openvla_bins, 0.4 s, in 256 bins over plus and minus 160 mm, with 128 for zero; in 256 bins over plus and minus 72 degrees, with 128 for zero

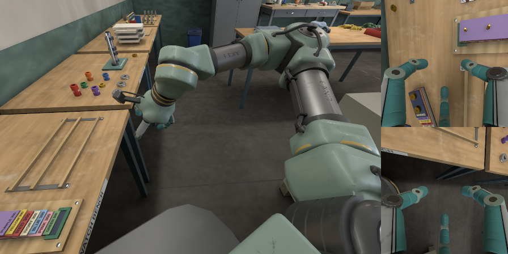R -134 -7 497, -47 43 78, 35 -72 60, 72, tips 0 -44 146, 38 22 147, -38 22 146. L -549 244 249, -32 42 85, 85 -28 45, 71, tips 0 44 146, 38 -22 147, -37 -22 146. Base. Camera 466, 0 -75 -67

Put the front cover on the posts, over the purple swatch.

128 128 128 128 128 128 129 128 128 128 128 128 128 128 128 128 79 183 82 124 114 118 129 128 128 128 128 128 128 128 128 128 128 128 128
